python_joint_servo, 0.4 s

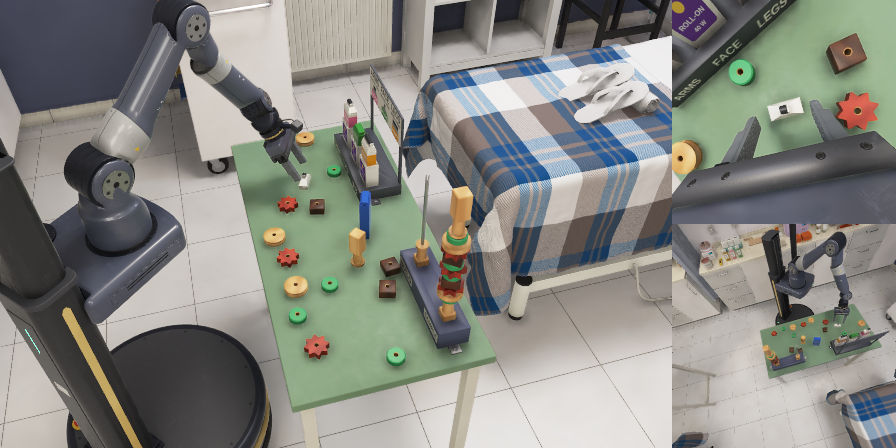R joints 7 56 90 -50 29 100, 549 -144 816, 19 -40 -90, -90 -43 0, 67. Torso joints 527. Base. Camera -528 -1029 1934, 59 42 -69, 55 -83 -4
arm.servo_j([0.124, 0.974, 1.564, -0.864, 0.510, 1.753])
arm.gripper.move(0.067)
torso.move(0.527)
base.move(0.000, 0.000, 0.000)

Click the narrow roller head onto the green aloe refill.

arm.servo_j([0.144, 1.069, 1.520, -0.959, 0.470, 1.837])
